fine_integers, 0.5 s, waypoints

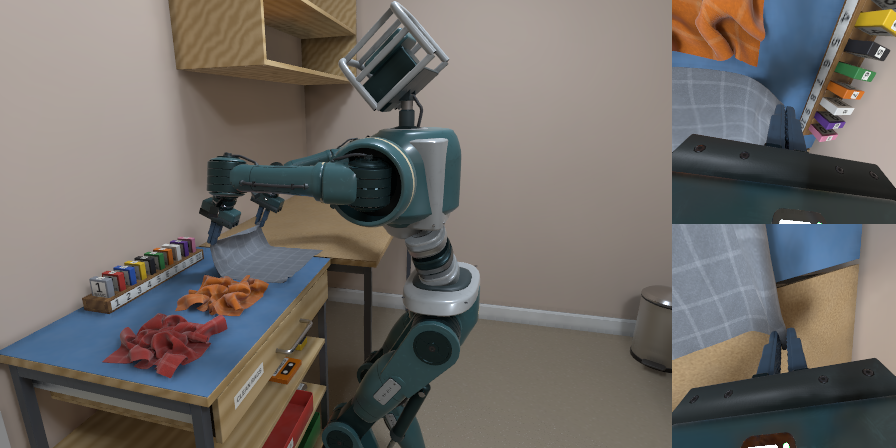R 639 -247 896, 40 4 -92, 91 10 40, 10. L 617 46 919, 40 4 -92, 91 12 40, 2. Base. Camera -217 1005 1303, 38 -88 -27, -92 -39 -2
63892,-24720,89590,18836,21079,4349,970,61713,4641,91938,18732,21196,4299,164,0,0,0

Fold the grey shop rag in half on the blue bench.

58315,-25127,92332,19084,21265,4039,413,55288,4148,95314,18884,21369,4052,0,13,9,3
